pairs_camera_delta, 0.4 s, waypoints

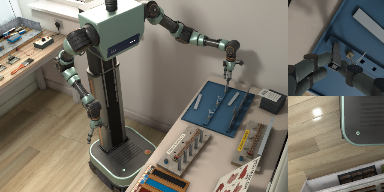R -283 245 2022, 3 77 64, 72 -46 52, 126, tips 0 -75 146, 12 74 147, -12 74 147. L 533 -110 2068, 4 76 65, -1 65 -76, 8, tips 0 10 145, 12 -12 145, -12 -19 147. Base. Camera 2139, -4 -77 -64

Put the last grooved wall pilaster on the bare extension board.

R: position x=+0 y=+0 z=+0 | L: position x=-7 y=-60 z=-61 grip=-8 thumb thumb_x=+0 thumb_y=-5 thumb_z=-2 index index_x=+0 index_y=+7 index_z=-3 middle middle_x=+0 middle_y=+0 middle_z=+0 | base forward=+0 left=+0 turn_left=+0.0
